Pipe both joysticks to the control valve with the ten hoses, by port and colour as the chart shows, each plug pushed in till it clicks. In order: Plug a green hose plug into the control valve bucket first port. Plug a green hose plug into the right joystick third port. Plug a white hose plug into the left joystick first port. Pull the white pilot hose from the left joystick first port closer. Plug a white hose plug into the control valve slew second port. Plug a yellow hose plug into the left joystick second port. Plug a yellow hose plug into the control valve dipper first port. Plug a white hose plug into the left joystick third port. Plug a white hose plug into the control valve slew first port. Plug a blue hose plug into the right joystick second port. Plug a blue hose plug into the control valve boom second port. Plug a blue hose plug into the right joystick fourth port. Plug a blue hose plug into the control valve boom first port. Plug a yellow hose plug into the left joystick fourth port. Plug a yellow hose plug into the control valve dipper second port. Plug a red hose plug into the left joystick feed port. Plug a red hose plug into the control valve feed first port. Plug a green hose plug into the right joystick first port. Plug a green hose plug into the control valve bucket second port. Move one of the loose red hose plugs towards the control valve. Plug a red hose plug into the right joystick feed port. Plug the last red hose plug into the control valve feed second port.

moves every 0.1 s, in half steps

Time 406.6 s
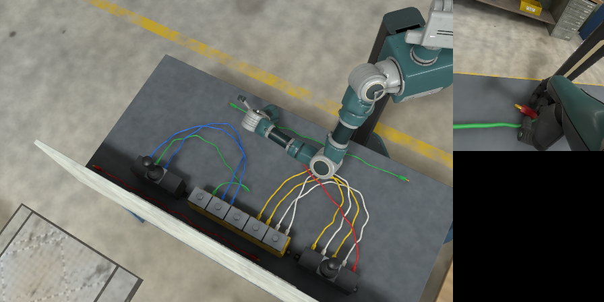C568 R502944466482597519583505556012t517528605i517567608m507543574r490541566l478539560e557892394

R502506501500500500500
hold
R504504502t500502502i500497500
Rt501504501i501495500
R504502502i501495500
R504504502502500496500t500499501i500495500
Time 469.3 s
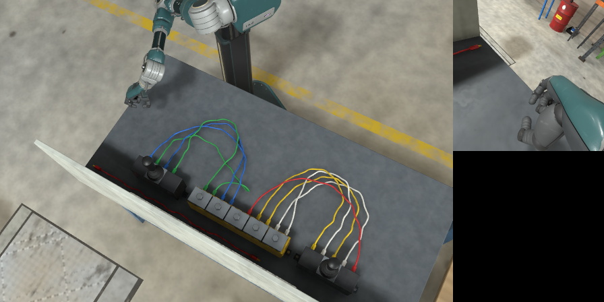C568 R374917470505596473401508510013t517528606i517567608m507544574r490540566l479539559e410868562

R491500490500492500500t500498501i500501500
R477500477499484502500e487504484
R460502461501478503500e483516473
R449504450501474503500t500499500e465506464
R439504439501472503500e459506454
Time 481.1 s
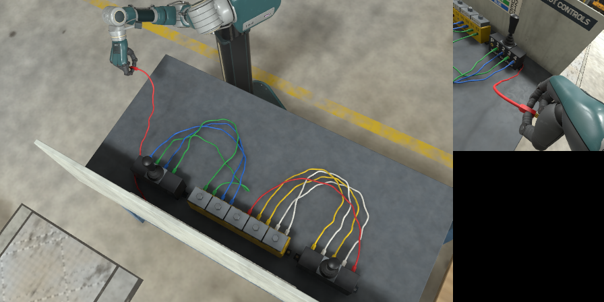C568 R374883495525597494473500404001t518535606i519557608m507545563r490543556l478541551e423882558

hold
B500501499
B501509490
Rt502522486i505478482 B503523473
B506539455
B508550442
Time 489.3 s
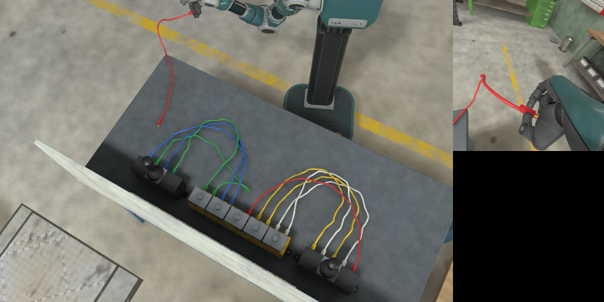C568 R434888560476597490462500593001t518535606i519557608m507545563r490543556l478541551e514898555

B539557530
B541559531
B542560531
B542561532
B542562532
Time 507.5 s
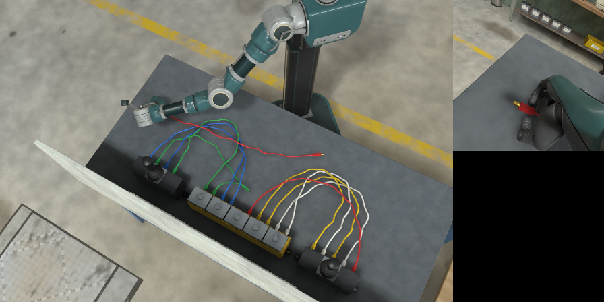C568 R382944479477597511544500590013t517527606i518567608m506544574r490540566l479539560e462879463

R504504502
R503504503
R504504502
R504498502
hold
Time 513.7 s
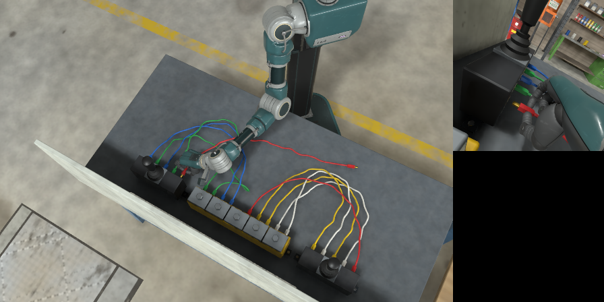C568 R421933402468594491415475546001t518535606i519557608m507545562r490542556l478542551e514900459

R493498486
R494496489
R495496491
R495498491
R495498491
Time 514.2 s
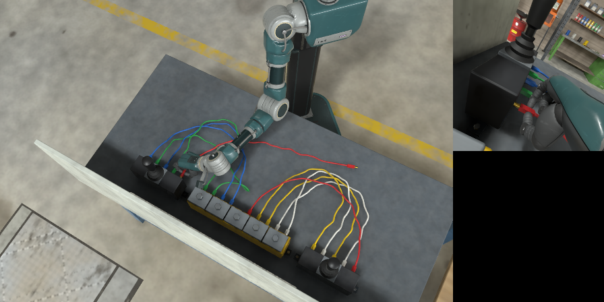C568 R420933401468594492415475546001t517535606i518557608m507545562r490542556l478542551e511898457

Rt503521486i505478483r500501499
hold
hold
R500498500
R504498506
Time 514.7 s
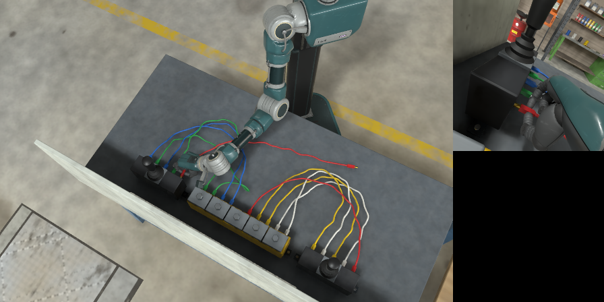C568 R420933401468594491415475546001t516535606i519557608m507545562r490543556l478542551e511898457

R510500513
R512498518
R511496515
hold
hold
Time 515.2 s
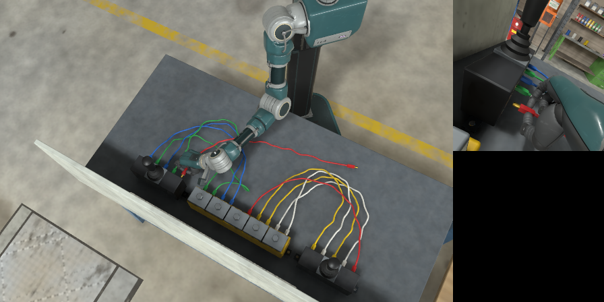C568 R422933403468594491415475546001t517535606i519557608m507545562r490543556l478542551e514900459

hold
R497498497500502500500
R496496490500504500500
R495494487
R494496489
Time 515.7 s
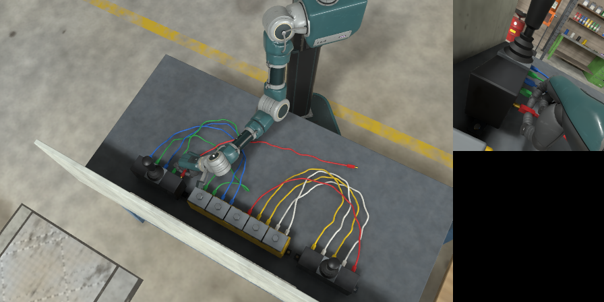C568 R420932400468594492415475547001t517535606i519557608m507545562r490543556l478542551e512898456

R494498493
R496498494
R496500494
hold
hold
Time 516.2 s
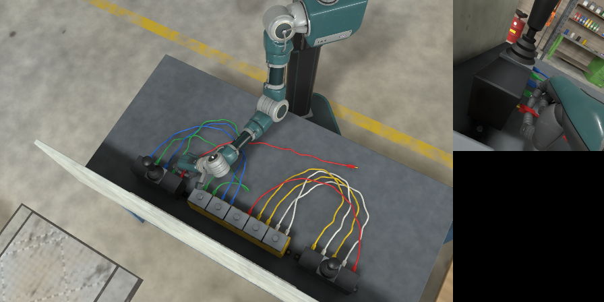C568 R420932399468594492416475548001t517535606i519557608m507545562r490543556l478542551e511898455

hold
R496498494499506502500
R495498491500512500500
R495496487500514500500
R493496486499514502500
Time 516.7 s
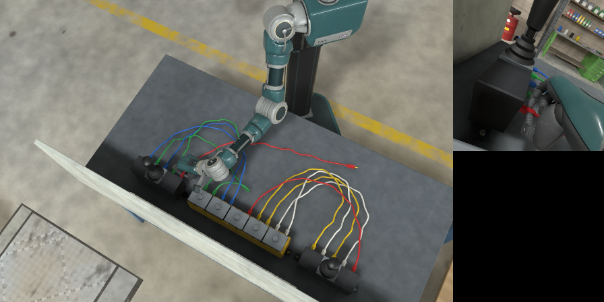C568 R419932398467594494419475553001t515535606i519557608m507545562r490543556l478542551e509896452

R492496484499514502500
R492496484500512500500
R492494484501510498500
R493494486503508497500
hold
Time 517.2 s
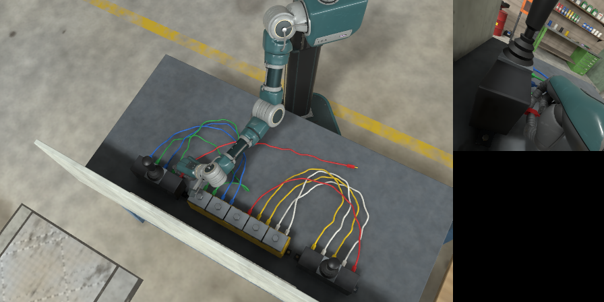C568 R419932397468595500425475561000t512536605i519558608m507545562r490543556l478542551e506892447

hold
R496494490500502500500
R497494488499504502500
R498494488497504501500
R499494487497504501500
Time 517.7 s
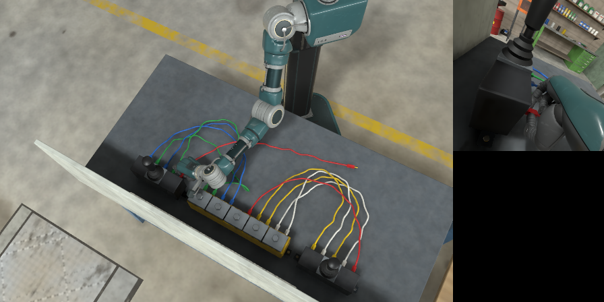C568 R419932397468595501427475564000t511536605i519558609m507545562r490543556l478542551e506891445

hold
hold
hold
R500498500497488501500t507517491i504482488
R500498504497474501500t502506497i501493496
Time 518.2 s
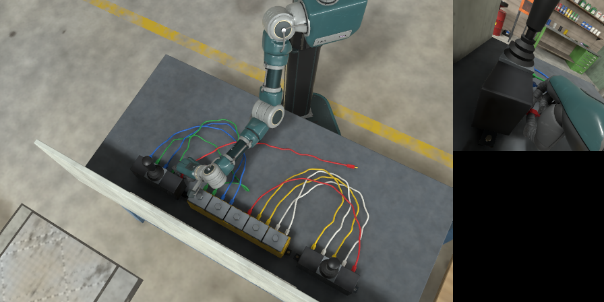C568 R419932396467594498424475560000t512536605i518558609m507545562r490543556l478542551e506891446

R502500510497470501500t500499500i500501500
R503500512499472502500
R503502512499482502500t499498500i500502500
R504502510t499497500i500502500
R505502509t499494501i499506499m500500502r500499501l500499501
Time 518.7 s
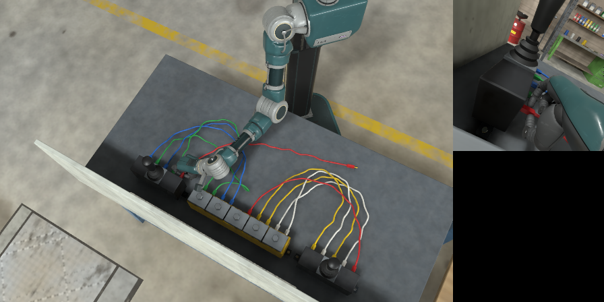C568 R419932398467594492416475548005t512533605i518561609m507545562r490543556l478542551e510897454

R505498509t502491502i499509499m500499506r500499502l500500503
R509486510t504494501i499506499m500498507r500500505l500499504
R512476512t505498500i500502500m500499507r500499504l501498506
R526464515t503501499i500499500m500500506r500498507l501498503
R542458520500498500500r500499505l500499502
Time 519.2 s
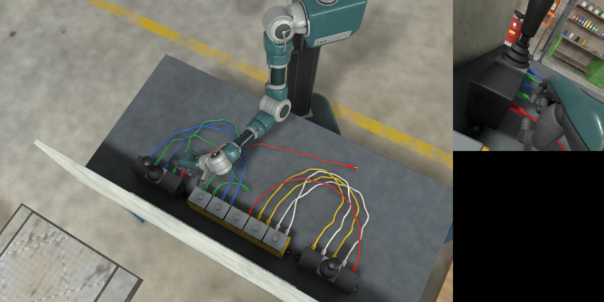C568 R422928400467594492416475548014t516526606i517567608m507543572r490541562l479540557e514898456

R566458519500490500500r500499504l500500502
R585466519499482497500r500500502e556518543
R599476513499476497500e538526570
R600486510499470497500m500500501l501499501e509532591
R602496506498468495500e487530597
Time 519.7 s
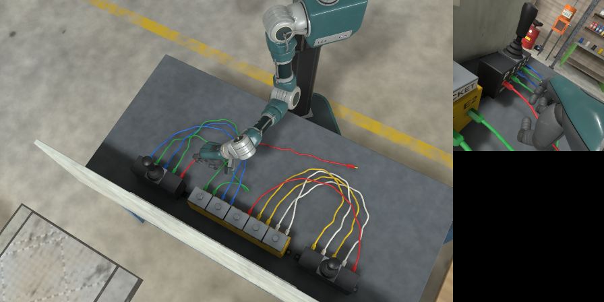C568 R447920404471595484407477530013t517527606i517567608m507543574r490540566l479539559e524904471

R602500504498466495500e474522593
R603502502500466496500e463514588
R603500502500466496500e451508579
R603500502499466493500e443504567
R602502504499466493500e435498555
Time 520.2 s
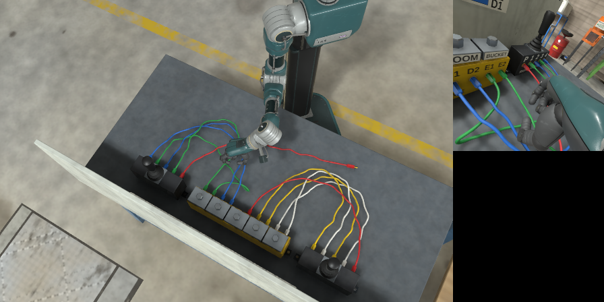C568 R474920405482595476402481501013t517527606i517567608m507543574r490540566l479539559e515908493

R602502504500466494500e429494540
R603502502500466496500e431490525
R603502502500466496500e454492515
R604502505502468494500e464492504
R604500505502468494500e478496500
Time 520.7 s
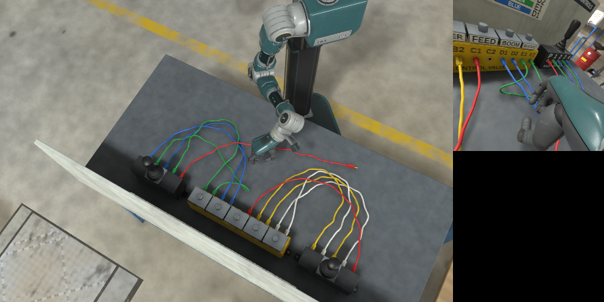C568 R502920406493596473405485472013t517527606i517567608m507543574r490540566l479539559e501906500

R601500502502466494500e498500499
R603502502502466494500e513502501
R603502502502466494500e516504498
R603500502500468494500e503502484
R601500503502468494500e490500472
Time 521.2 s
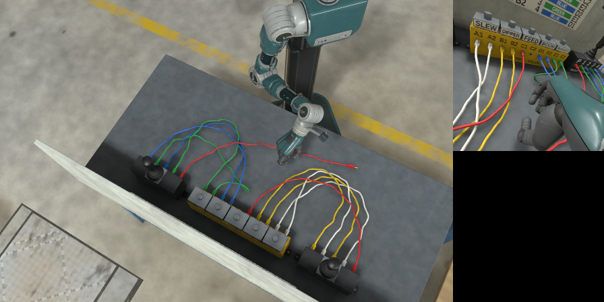C568 R529920407506596474417490445013t517527606i517567608m507543574r490540566l479539559e503906498

R601500503502466496500e501500472
R602502504502466496500e518504477
R603502502502468494500e528504479
R602502504504468495500e533502479
R602504504503466497500e529502473
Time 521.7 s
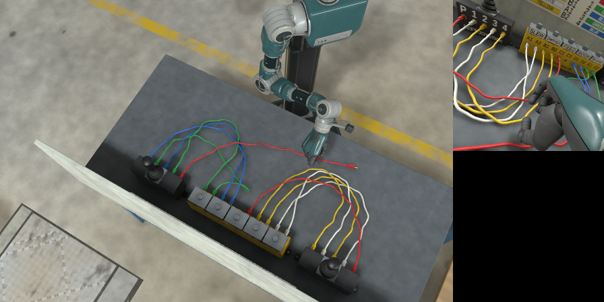C568 R557921408516597480438494422013t517527606i517567608m507543574r490540566l479539559e508907492

R602510504503466497500e512498455
R597526502504468495500e494494443
R587540500504468495500e481488438
R565552501503468497500e473490456
R540556502503468497500e470492479
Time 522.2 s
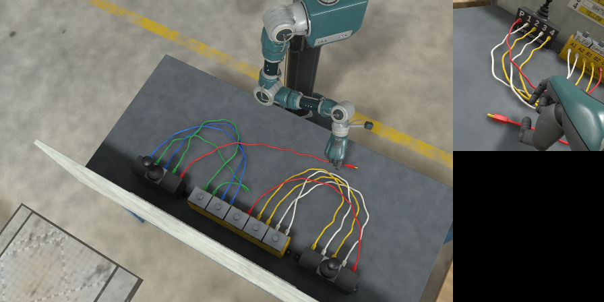C568 R579930409523597489463498407013t517527606i517567608m507543574r490540566l479539559e507905479

R518548503503472497500
R506534502503476497500
R501520503
hold
R502500501
R500498500500500500500
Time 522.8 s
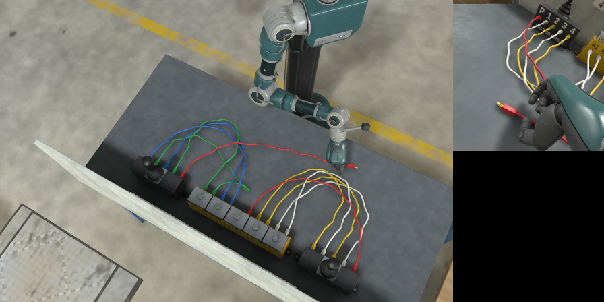C568 R581937409525597494476500403013t517527606i517567608m507543574r490540566l479539559e502905477

hold
R502500501
R515502500
R529506499
R532514501
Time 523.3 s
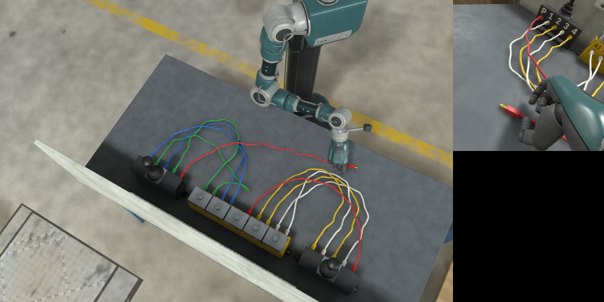C568 R583937408525597494476500403013t517527606i517567608m507543574r490540566l479539559e505905477

R526522500
R517526501
R508524501
R504516502500502500500
hold
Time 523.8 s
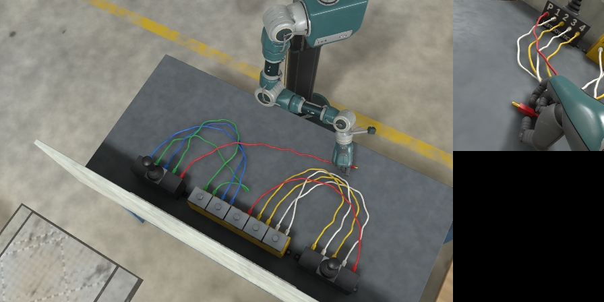C568 R587943408525597494476501403013t517527606i517567608m507543574r490540566l479539559e509905477

R501500503
hold
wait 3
R503502503497500501500
R503506503
R503506503
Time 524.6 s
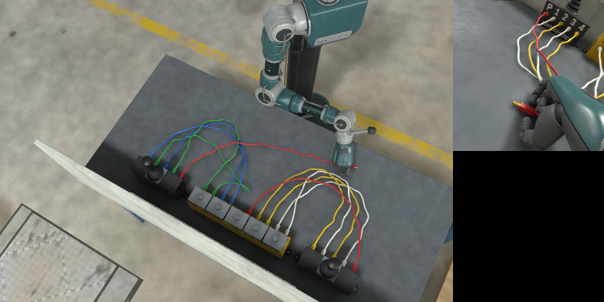C568 R587944408525597493475500403013t517527606i517567608m507543574r490540566l479539559e509905478

R502506501
R502500501t501500501
hold
hold
R501500503t500500501
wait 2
R499500502500502500500t500505500i500495500
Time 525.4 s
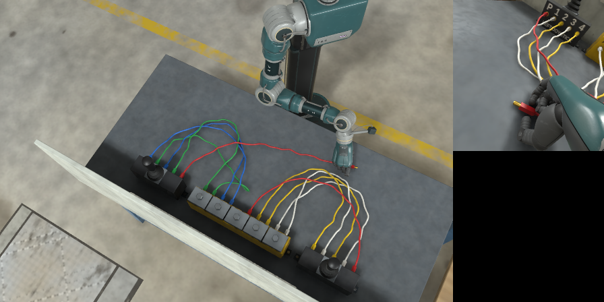C568 R588944408525597493475500403012t517528606i517567608m507543574r490540566l479539559e509906478

hold
R502500501503502499500i501495500e497498492
R502500501505500498500i501495500e494496484
Rt500501500i501495500e495496487
Rt500502500i500497500
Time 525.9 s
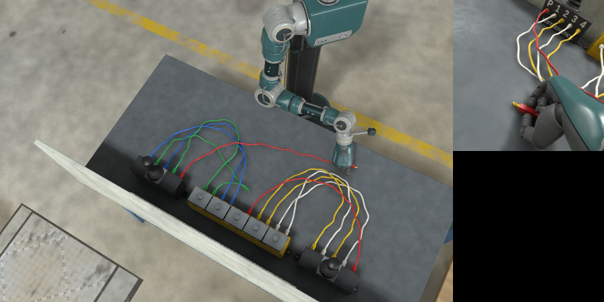C568 R587944408526596496475502403004t517532607i519559608m507543574r490540566l479539559e508905476

Rt501506496i501493496m500500498r500500499l500500499
Rt502516491i503485490m500500497r500500497l500500498
Rt503522485i505479484m500500497l501500497
Rt503520487i505481486m500500497r500500497
Rt503523486i505479486m500500497r500500497l501501497
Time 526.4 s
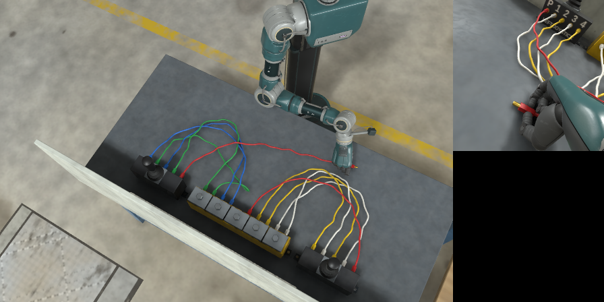C568 R587944408526597496475503403000t518535605i519557606m507543570r490540563l479539556e508905476

Rt502521488i504480488m500500497r500500497
Rt501516491i503484491m500500497r500500497l500500498
Rt501512493i503487493m500500497r500500497l500500498
Rt501514491i503485491m500500497l500500498
Rt502517489i504483489m500500497r500501497l500501498
